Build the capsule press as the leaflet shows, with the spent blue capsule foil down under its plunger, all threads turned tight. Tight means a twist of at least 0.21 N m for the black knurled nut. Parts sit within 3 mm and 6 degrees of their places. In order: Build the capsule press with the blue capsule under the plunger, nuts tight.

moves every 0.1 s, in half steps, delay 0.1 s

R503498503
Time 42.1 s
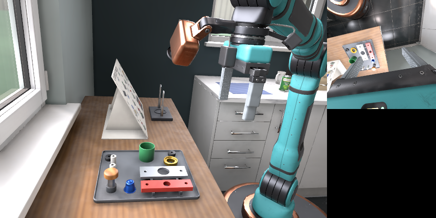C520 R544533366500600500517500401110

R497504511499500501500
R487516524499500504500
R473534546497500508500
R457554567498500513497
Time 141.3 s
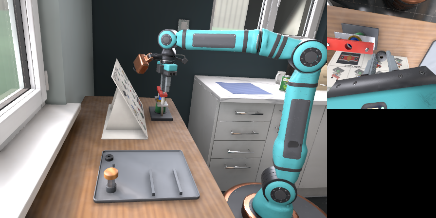C520 R509569521500600499557500418028

R495492555501460499500
R497506540500472500500
R498514524500482500500
R501514510
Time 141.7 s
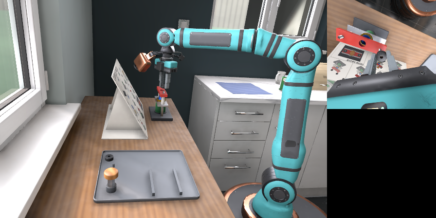C520 R508570528500600499570499428028

hold
hold
R503498500
hold
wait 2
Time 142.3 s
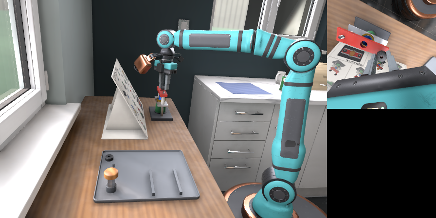C520 R508571528500600500570500429028

hold
R503496497
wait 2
R503502497
R503508497
R503512497
R503512497
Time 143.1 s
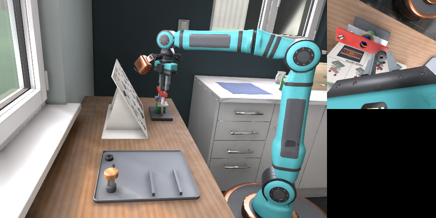C520 R508572528500600500570500429028

R501512499
R501510499
R501512499
R503510497
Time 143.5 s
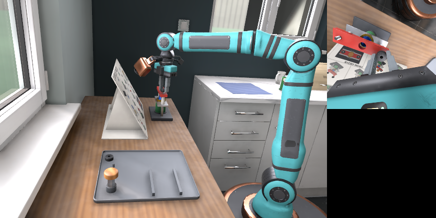C520 R508574528500600500570500429028

hold
R503502497
hold
hold
R503500497500544500500
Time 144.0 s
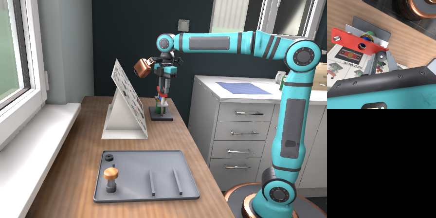C520 R508575528500600500570500429028

R503500497500590500500
R503500497500626500500
R503500497500638500500
R503500497500640500500
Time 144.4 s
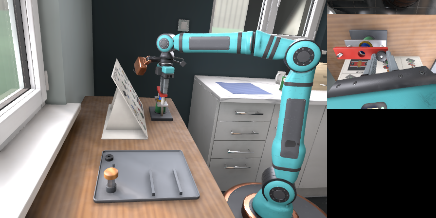C520 R508575528500600500507500400028

R503500497500640500500
R503500497500642500500
R503500497500642500500
R503500497500642500500
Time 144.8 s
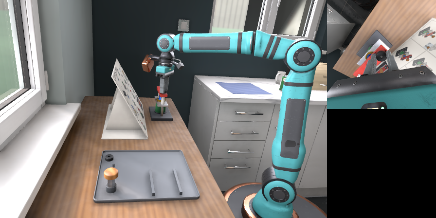C520 R508575528500600500440500420028

R503500497500640500500
R503500497500640500500
R503500497500642500500
R503500497500642500500
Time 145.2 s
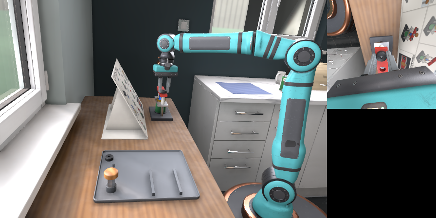C520 R508575528500600500401500490028

R503500497500642500500
R503500497500642500500
R503500497500642500500
R503500497500640500500
